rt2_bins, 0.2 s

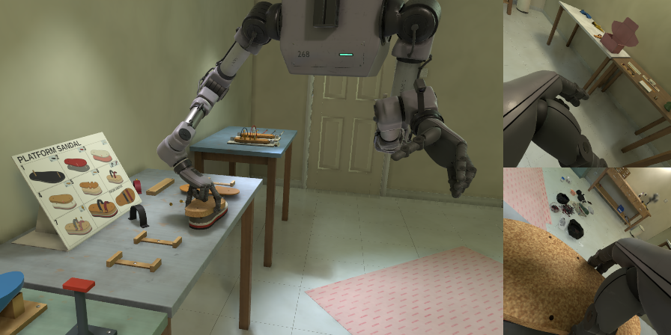R 158 -364 56, 12 9 -99, -25 97 6, 89, tips 12 -6 124, 25 100 125, 5 96 125, -11 40 61, -27 38 56. L 408 310 352, 84 -29 -45, -22 -95 20, 96, tips 15 12 123, 26 -105 124, 5 -106 125, -16 -106 122, -40 -102 103. Base. Camera 1167 337 526, -86 -44 -26, -46 89 3

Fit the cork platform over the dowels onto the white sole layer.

0 128 129 132 124 135 130 59 128 128 128 128 128 128 128 128 128 128 128 127 128 128 128 128 128 128 128 128 128 0 128 128 128 128 128 128 128 128 128 128 128 128 128 128 128 128 128 128
